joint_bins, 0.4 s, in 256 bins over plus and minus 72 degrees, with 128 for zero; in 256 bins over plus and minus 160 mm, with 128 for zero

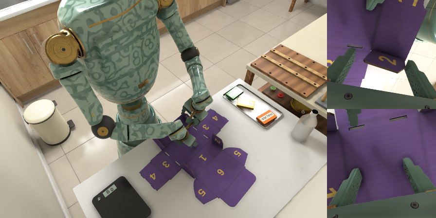R joints 33 10 -63 71 68 -70 -25, 393 29 18, 1 43 -90, 100 -1 0, 69. L joints 26 14 -46 87 88 -135 5, 332 109 60, -31 1 -95, -95 0 31, 82. Torso joints 417. Base. Camera 768 -446 1001, -48 42 -77, 72 69 -7

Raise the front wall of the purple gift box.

128 128 128 128 128 128 128 162 130 129 128 133 118 134 125 186 128 128 128 128
